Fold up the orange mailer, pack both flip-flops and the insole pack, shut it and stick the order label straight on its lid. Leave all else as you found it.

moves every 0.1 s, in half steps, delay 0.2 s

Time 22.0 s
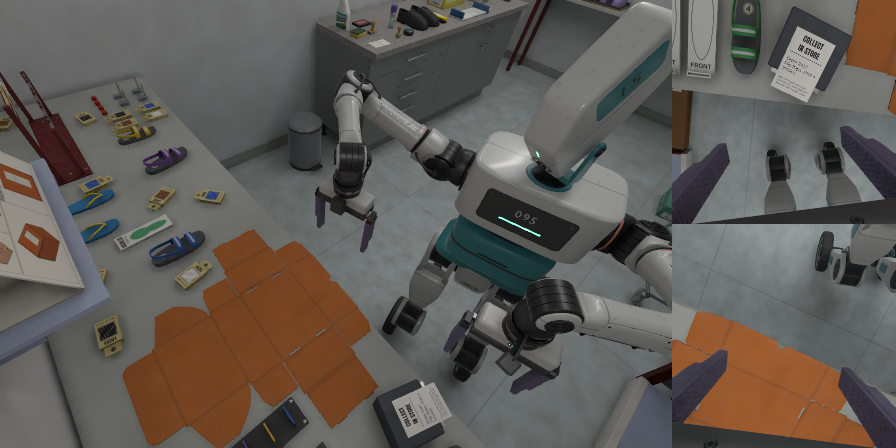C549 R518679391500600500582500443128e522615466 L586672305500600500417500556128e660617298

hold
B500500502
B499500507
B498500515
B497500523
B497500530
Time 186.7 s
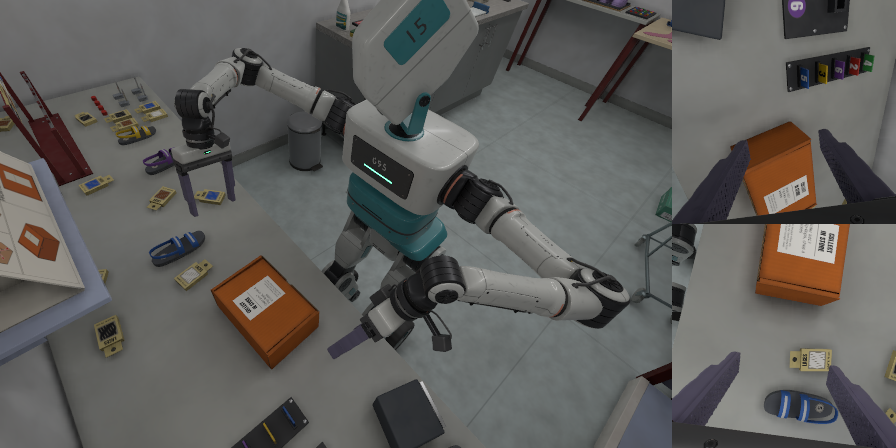C549 R431670406503596474430483430100e445617496 L518673316449586494436458436080e626630322

hold
hold
hold
hold
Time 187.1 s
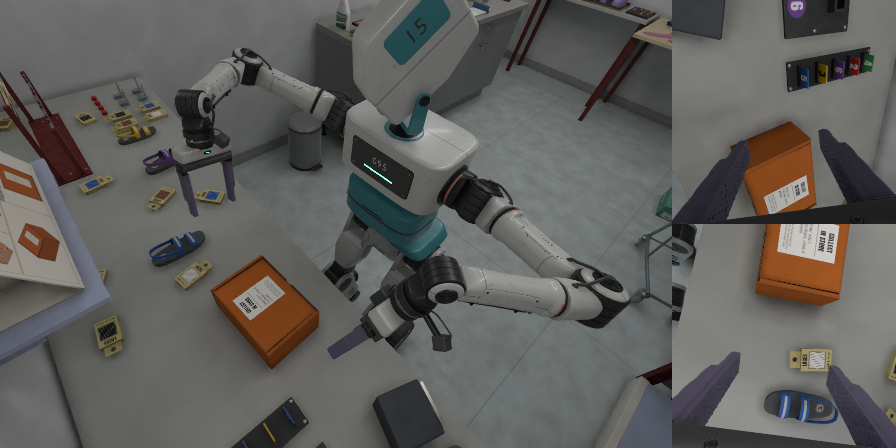C549 R431670406503596474430483430100e445617496 L518673316449586494436458436080e626630322

done
